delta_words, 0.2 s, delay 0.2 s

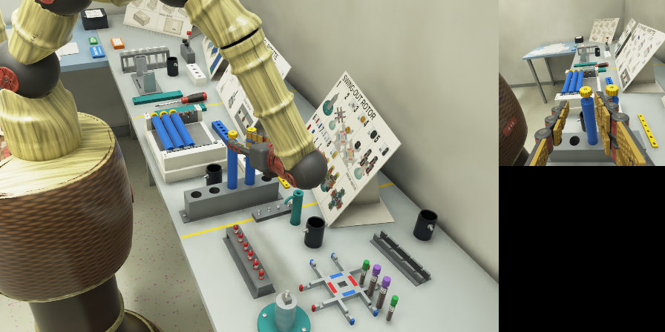R 0 629 962, -45 34 83, 89 9 44, 41. Base. Camera 886, 2 59 81, 100 -3 0

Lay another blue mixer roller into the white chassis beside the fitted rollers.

R left 1 down 80 away 4 tipaway 12 cw 5 B500500500
